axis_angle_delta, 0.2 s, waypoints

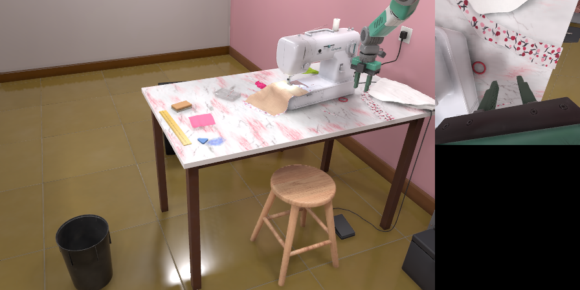R 251 -28 852, 0 0 -100, 34 -94 0, 40. Base. Camera -915 -1267 1530, 32 79 -52, 93 -37 0

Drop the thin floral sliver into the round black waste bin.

position: 0.0 0.1 0.0; rotation: 0.26 -0.96 0.02 0.1
base: -5.7 0.0 0.1
